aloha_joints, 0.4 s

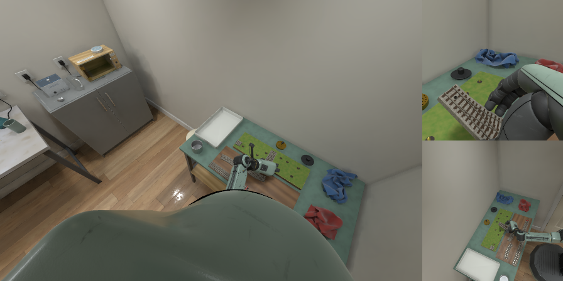R joints -8 3 86 -52 -69 119, 624 -89 86, 58 -9 -81, -1 -99 11, 48, tips 19 21 149, 31 86 150, 8 89 149, -13 52 67. Torso joints 737. Base. Camera 94 33 946, 50 26 -82, 46 -89 0
[-0.135, 0.054, 1.509, -0.899, -1.197, 2.083, 0.41, 0.019, 0.021, 0.149, 0.031, 0.086, 0.150, 0.008, 0.089, 0.149, -0.013, 0.052, 0.067, 0.737, 0.000, 0.000, 0.000]

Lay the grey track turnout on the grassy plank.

[-0.146, 0.016, 1.485, -1.003, -0.849, 1.747, 0.29, 0.020, 0.029, 0.148, 0.030, 0.081, 0.149, 0.008, 0.086, 0.149, -0.013, 0.052, 0.067, 0.737, 0.000, 0.000, 0.000]
